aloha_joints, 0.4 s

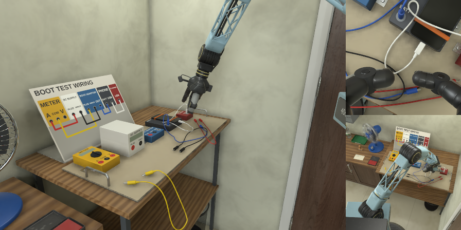R joints 42 48 -2 96 32 29 7, 652 -478 107, 30 4 -95, 22 -98 2, 23, tips 0 -24 158, 30 121 160, 0 22 160, -30 124 157. Torso joints 596. Base. Camera 449 605 452, 24 -92 -32, -97 -26 0
[0.741, 0.838, -0.031, 1.671, 0.557, 0.506, 0.115, 0.15, 0.000, -0.024, 0.158, 0.030, 0.121, 0.160, 0.000, 0.022, 0.160, -0.030, 0.124, 0.157, 0.596, 0.000, 0.000, 0.000]

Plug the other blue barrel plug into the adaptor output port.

[0.768, 0.877, -0.012, 1.563, 0.349, 0.687, -0.153, 0.15, 0.000, -0.024, 0.158, 0.030, 0.126, 0.155, 0.000, 0.022, 0.160, -0.030, 0.124, 0.157, 0.596, 0.000, 0.000, 0.000]
